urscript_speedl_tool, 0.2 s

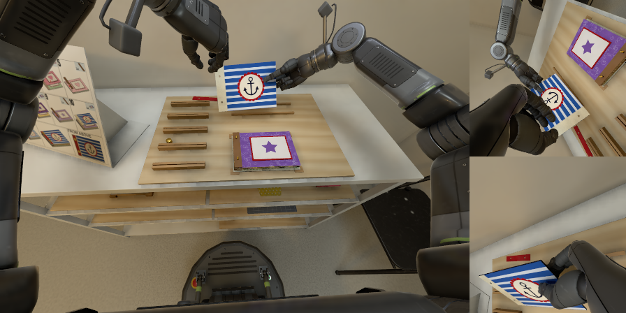R 107 279 501, -92 30 -24, 2 65 76, 0, tips 15 39 124, 23 50 125, 6 51 124, -10 42 56, -22 42 51. L -65 174 373, -18 82 54, -98 -16 -9, 10, tips 15 -35 124, 21 -59 126, 4 -59 125, -12 -60 122, -28 -62 109. Base. Head -3 47. Camera 1270, 1 82 57, 100 -1 0

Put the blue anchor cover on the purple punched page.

speedl(in_tool([-0.177, -0.121, 0.006, 0.10, -0.14, 0.97]), a=5) # right
rq_move(255) # right
set_thumb([0.000, 0.000, 0.000]) # right
set_index([0.000, 0.000, 0.000]) # right
set_middle([0.000, 0.000, 0.000]) # right
set_ring([0.000, 0.000, 0.000]) # right
set_little([0.000, 0.000, 0.000]) # right
speedl(in_tool([0.001, 0.000, -0.002, 0.00, 0.00, 0.00]), a=5) # left
rq_move(229) # left
set_thumb([0.000, 0.000, 0.000]) # left
set_index([0.000, 0.000, 0.000]) # left
set_middle([0.000, 0.000, 0.000]) # left
set_ring([0.000, 0.000, 0.000]) # left
set_little([0.000, 0.000, 0.000]) # left
set_base([0.000, 0.000, 0.00])
set_head([0.00, 0.00])
